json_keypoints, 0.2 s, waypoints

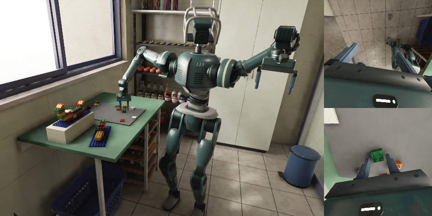R 139 -540 36, -1 1 -100, 64 -76 -1, 44. L 333 479 451, 0 0 -100, 0 -100 0, 110. Base. Camera 1275 559 679, -78 -51 -37, -56 83 4
{"right": {"points": [140.3, -541.5, 156.0, 118.5, -516.0, 36.4, 159.9, -565.0, 35.7]}, "left": {"points": [332.6, 478.9, 570.6, 332.5, 414.0, 450.6, 332.6, 544.0, 450.7]}, "base": [0.0, 0.0, 0.000]}

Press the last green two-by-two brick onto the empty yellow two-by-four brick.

{"right": {"points": [140.4, -541.4, 146.0, 118.1, -515.9, 26.4, 160.3, -565.1, 25.6]}, "left": {"points": [332.5, 479.0, 570.2, 332.5, 414.1, 450.2, 332.5, 544.1, 450.3]}}
